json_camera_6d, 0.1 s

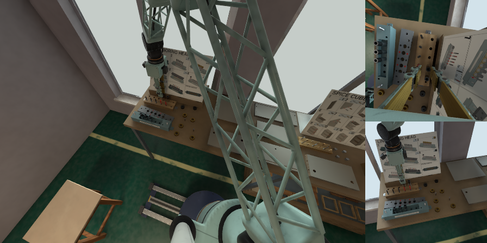R -149 -209 926, 0 56 83, 32 -78 53, 32. Base. Camera 781, 0 -55 -84
{"arm": {"position": [-0.149, -0.209, 0.926], "rotation": [-0.948, -0.265, 0.178, 0.319, -0.784, 0.533], "gripper": 0.032}, "base": [0.000, 0.000, 0.000]}

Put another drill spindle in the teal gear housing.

{"arm": {"position": [-0.147, -0.212, 0.936], "rotation": [-0.948, -0.267, 0.174, 0.319, -0.796, 0.514], "gripper": 0.032}, "base": [0.000, 0.000, 0.000]}
